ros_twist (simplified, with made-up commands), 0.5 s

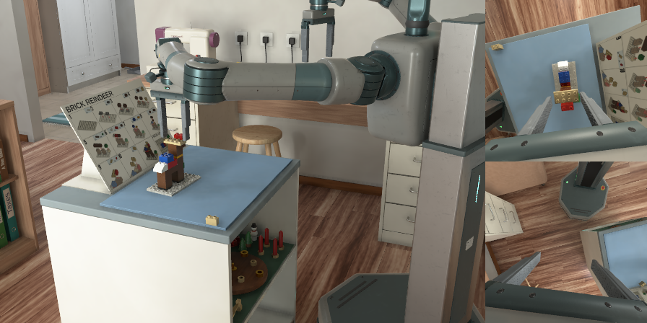R 507 -127 330, 0 0 -100, 0 100 0, 128. L 555 503 169, 0 0 -100, 95 31 0, 70. Camera -719 1439 685, 67 -65 -36, -70 -72 -2

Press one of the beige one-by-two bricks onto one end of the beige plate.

right_twist: {linear: {x: 0.000, y: -0.001, z: 0.000}, angular: {x: 0.00, y: 0.00, z: 0.00}}
right_gripper: {position: 0.128}
left_twist: {linear: {x: 0.133, y: -0.069, z: 0.020}, angular: {x: 0.00, y: -0.01, z: 0.40}}
left_gripper: {position: 0.021}
